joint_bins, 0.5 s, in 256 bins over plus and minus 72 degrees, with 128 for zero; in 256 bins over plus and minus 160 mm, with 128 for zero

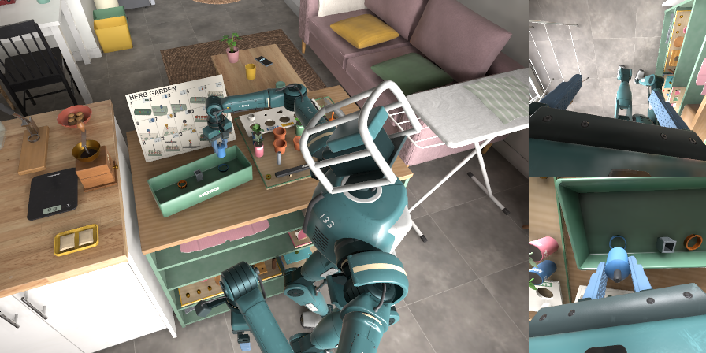R joints 82 79 -85 84 -91 88 -122, 427 -521 135, -1 1 -100, 79 61 0, 35. L joints 113 64 -87 124 -68 103 -117, 340 250 295, 0 0 -100, 0 -100 0, 110. Torso joints 392. Base. Camera 300 579 1174, -3 -66 -75, -100 7 -2

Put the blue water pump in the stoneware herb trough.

116 125 123 125 126 111 129 0 128 128 128 128 128 128 128 255 128 128 128 128
